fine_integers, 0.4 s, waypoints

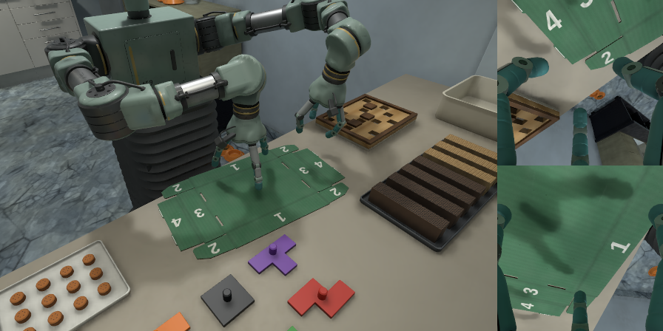R 489 49 875, -1 -1 -100, -97 25 1, 142, tips 0 -82 147, 71 41 147, -71 41 147. L 513 261 930, -23 -3 -97, -15 -99 6, 75, tips 0 46 147, 39 -22 147, -39 -22 147. Base. Camera 1007 -314 1364, -64 46 -61, 59 81 -1
48929,4913,87527,19183,-24752,-4,14210,0,-8187,14666,7070,4081,14674,-7072,4081,14673,51283,26132,93022,30663,-2449,-3619,7476,0,4623,14677,3895,-2245,14664,-3896,-2244,14664,0,0,0

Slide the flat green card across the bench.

50058,9620,86675,21110,-23218,-24,14210,0,-8180,14669,7068,4079,14675,-7068,4079,14675,51377,28018,92692,30565,-2699,-3972,7577,0,4554,14698,3949,-2255,14689,-3949,-2253,14689,29,60,3
